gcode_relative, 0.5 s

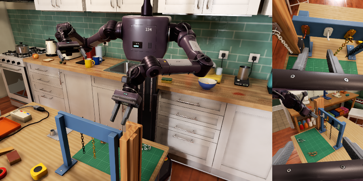R 423 -303 1298, 60 70 -39, 77 -64 3, 110. L 680 38 1131, 72 -14 -68, -19 -98 1, 40. Camera 1257 273 1540, -88 -25 -41, -27 96 1

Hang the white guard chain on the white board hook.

T1 G91 G1 X-0.2 Y-0.3 Z0.0
T2 G91 G1 X26.2 Y89.0 Z-2.2
